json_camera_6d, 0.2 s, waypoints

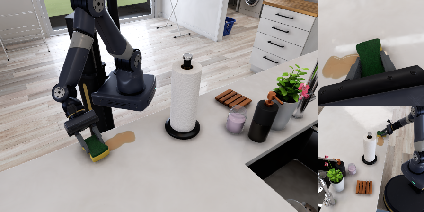R -231 143 808, 52 85 -9, -75 40 -53, 46. Camera 626, -1 -80 -61
{"arm": {"position": [-0.231, 0.143, 0.808], "rotation": [0.409, -0.342, -0.846, -0.751, 0.401, -0.525], "gripper": 0.046}}

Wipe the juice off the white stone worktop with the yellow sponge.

{"arm": {"position": [-0.228, 0.144, 0.810], "rotation": [0.411, -0.341, -0.845, -0.749, 0.402, -0.527], "gripper": 0.044}}
